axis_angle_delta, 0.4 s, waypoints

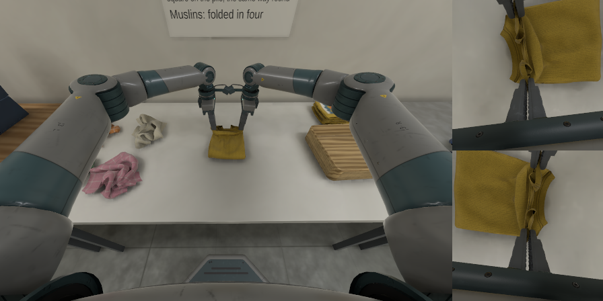R 738 -77 63, 0 12 -99, 100 0 0, 5. L 738 62 64, 0 -9 -100, -100 1 0, 4. Base. Head 0 49. Camera 135 0 574, 66 0 -75, 0 -100 0

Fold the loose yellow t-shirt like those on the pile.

right position: 0.6 0.0 -3.0; rotation: 0.27 -0.92 -0.27 0.1; gripper: 0.7
left position: 0.3 -0.1 -2.9; rotation: -0.05 -0.77 -0.64 0.1; gripper: 0.6
base: 0.0 0.0 0.0
head: 0.0 -0.2
